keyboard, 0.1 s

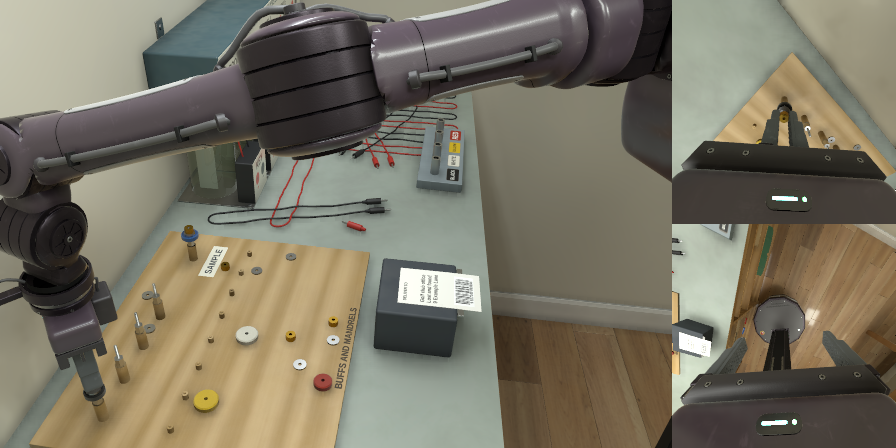R 461 312 857, 0 100 0, 95 0 30, 110. L -281 544 465, 0 100 0, -50 0 86, 12. Base. Camera 635, 1 58 82, 100 -1 0

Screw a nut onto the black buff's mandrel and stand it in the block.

L> f1 x12
